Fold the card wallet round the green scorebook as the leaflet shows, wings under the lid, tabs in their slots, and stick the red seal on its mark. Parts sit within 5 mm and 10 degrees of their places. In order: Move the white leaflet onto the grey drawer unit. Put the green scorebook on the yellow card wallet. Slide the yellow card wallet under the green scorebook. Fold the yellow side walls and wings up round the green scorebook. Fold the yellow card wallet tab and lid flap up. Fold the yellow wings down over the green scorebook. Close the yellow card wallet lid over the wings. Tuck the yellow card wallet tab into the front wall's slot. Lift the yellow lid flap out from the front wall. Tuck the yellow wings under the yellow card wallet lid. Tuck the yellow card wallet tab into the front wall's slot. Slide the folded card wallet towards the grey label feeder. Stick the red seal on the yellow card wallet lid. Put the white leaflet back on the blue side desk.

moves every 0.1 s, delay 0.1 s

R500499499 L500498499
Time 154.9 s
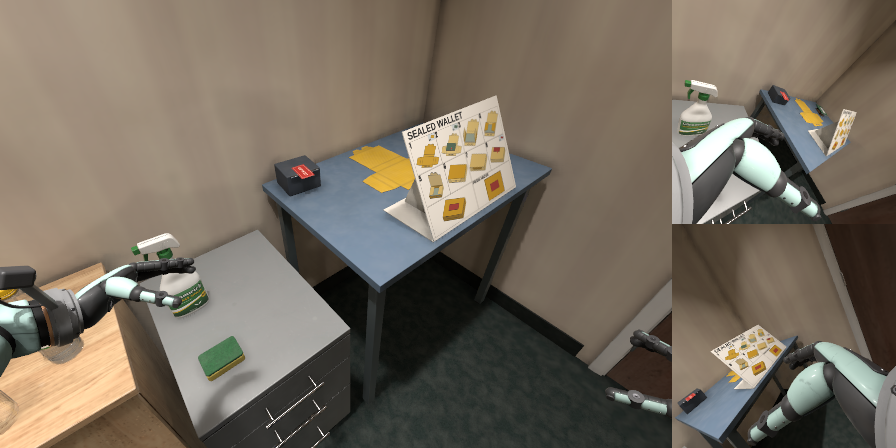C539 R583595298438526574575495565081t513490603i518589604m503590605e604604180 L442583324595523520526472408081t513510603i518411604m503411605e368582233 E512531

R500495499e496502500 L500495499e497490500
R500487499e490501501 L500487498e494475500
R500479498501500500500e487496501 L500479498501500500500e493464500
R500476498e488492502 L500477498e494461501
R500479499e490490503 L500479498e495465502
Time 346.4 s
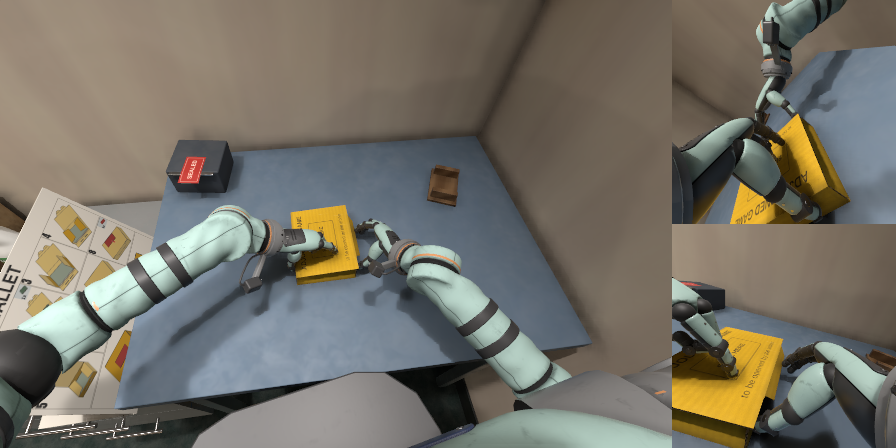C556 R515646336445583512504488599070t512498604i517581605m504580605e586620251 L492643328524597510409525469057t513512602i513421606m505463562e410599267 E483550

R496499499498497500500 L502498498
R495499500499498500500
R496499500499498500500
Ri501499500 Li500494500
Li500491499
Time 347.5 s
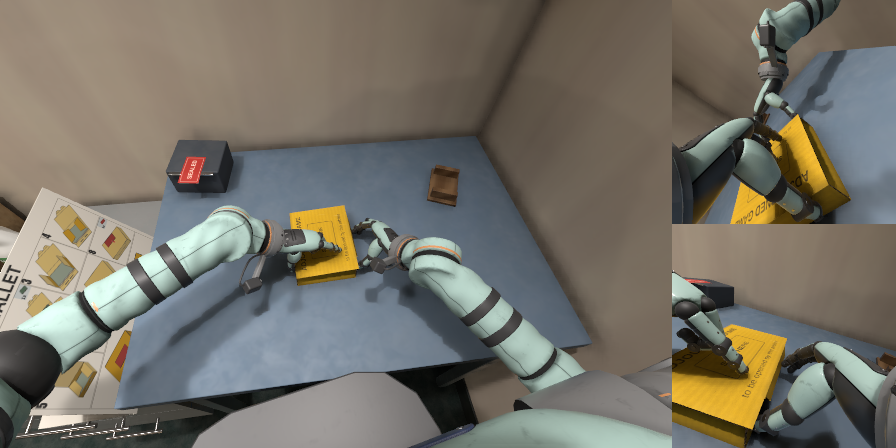C556 R514646337446584507498491600070t512498604i517581606m504580605e588619255 L492643328524597510409525468062t514512602i513411604m505463562e410599267 E483550

hold
hold
hold
Rt512501501 Lt502494501
Ri501500499
hold
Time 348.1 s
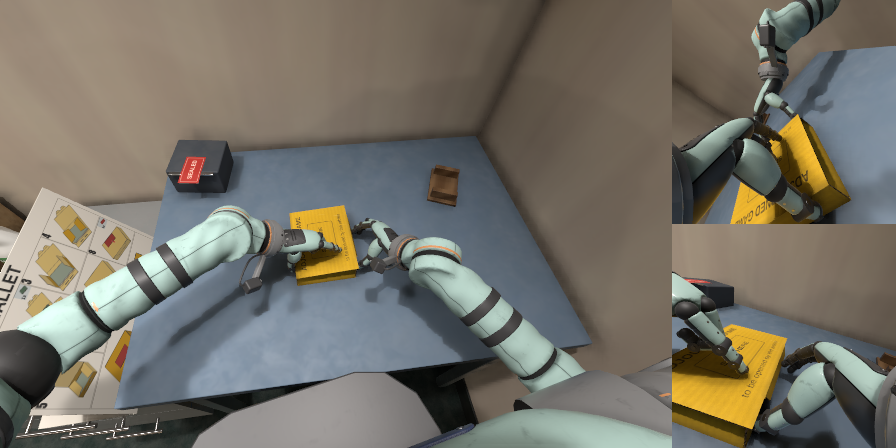C556 R514646337446584507498491600070t512498605i518581606m504580605e588619255 L492644328524597510409525468062t514512602i513411604m505463562e410599267 E483550

Rt511501500 Lt501494501
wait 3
Ri500499501
Rt510501500 Lt501493501
hold
hold
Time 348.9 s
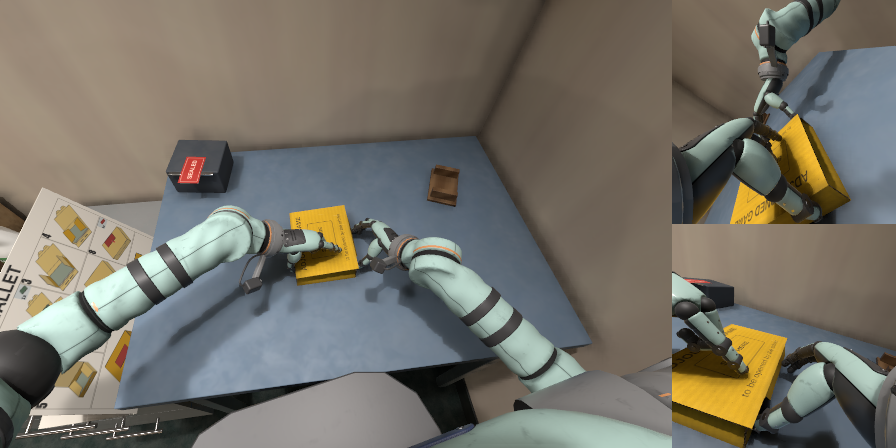C556 R514646337446584507498491600070t512499605i518581605m504580605e588619255 L492644328524597510409525468062t514512602i513411604m505463562e410599267 E483550

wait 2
Rt510500500i500499500
Lt501493501
hold
Rt509500500
Ri501499500 L503499499500500500500
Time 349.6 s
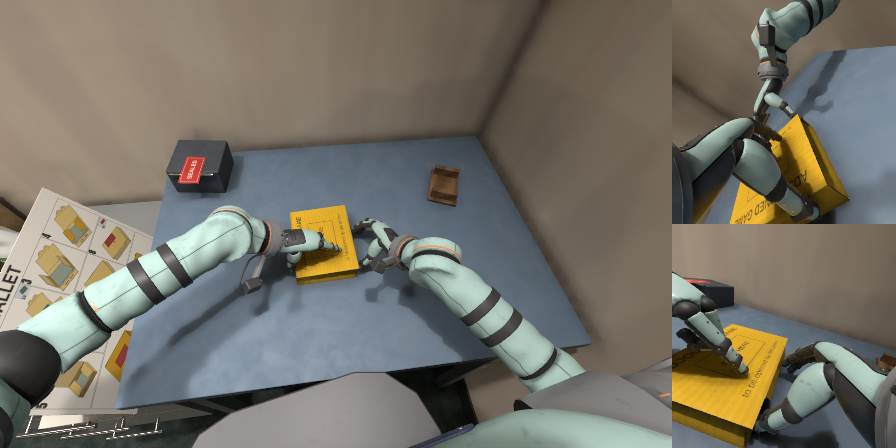C556 R514646337446584507498491600070t512498605i517581605m504580605e588619255 L492644328523597510409525468061t513511602i513411604m505463562e410599267 E483550

L503499499500500502500
R497499499499501501500 L503499499499500503500
R496499499498500501500 L504499499499500502500
R496499499498500500500 L503499499500500502500
R497499499498500500500 L503499499500500502500t501493502
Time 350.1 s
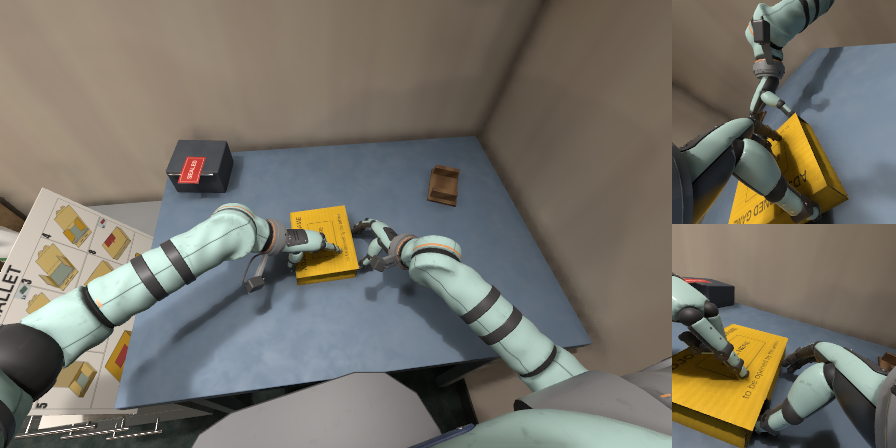C556 R514647337446584504497493600070t511498604i517581605m504580605e588618257 L492644328518598509407520469061t513511602i513411604m505463562e410597268 E483550

R497500499497500500500t510500500 L503499499500500502500
R497500499497500500500 L503499499500500502500
R497499499498499500500 L503499499t501492502
R496499499498498500500 L503499499500499501500
R496499499498497500500 L503499499500500501500
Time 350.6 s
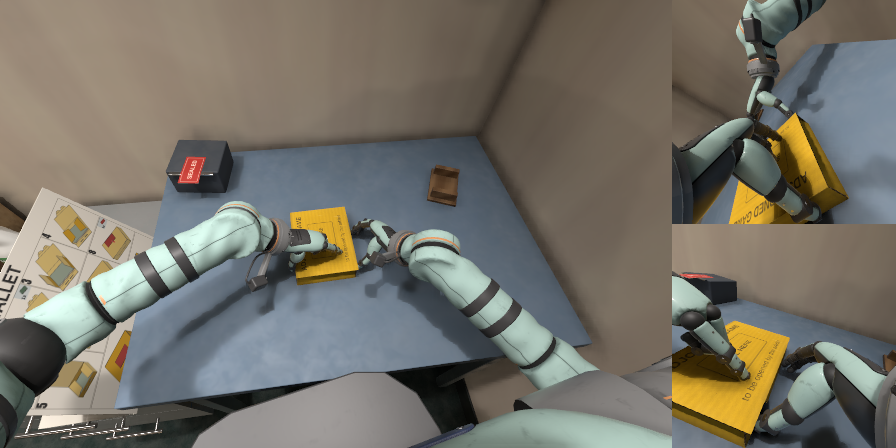C556 R513647337447585499494497600069t512499604i517581605m504580605e589618260 L492645328515599508407516468062t513512602i513411604m505463562e411597270 E483550

R496499499499497500500i501499501
R496499498499497500500t509498500i502498501 L502499499500500500500
R496499498t509498500
hold
Rt509497500 Lt499492501i500500499
